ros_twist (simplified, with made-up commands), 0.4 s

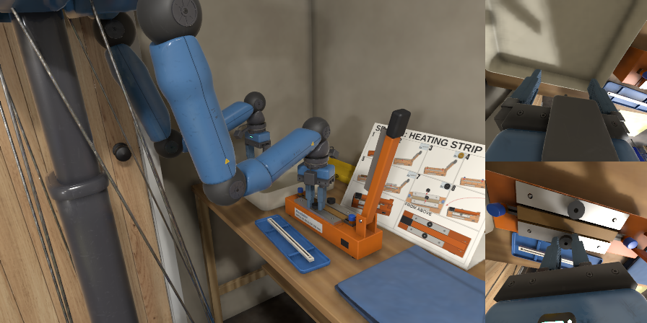R 468 -170 871, -1 0 -100, 37 -93 -1, 24. L 478 134 913, 0 0 -100, 0 -100 0, 94. Base. Camera -167 -843 1347, 48 81 -34, 84 -53 -8

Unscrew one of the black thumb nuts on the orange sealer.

right_twist: {linear: {x: 0.000, y: 0.000, z: 0.000}, angular: {x: 0.00, y: 0.00, z: 0.93}}
right_gripper: {position: 0.015}
left_twist: {linear: {x: 0.000, y: 0.000, z: 0.000}, angular: {x: 0.00, y: 0.00, z: 0.00}}
left_gripper: {position: 0.094}
cmd_vel: {linear: {x: 0.000, y: 0.000}, angular: {z: 0.000}}
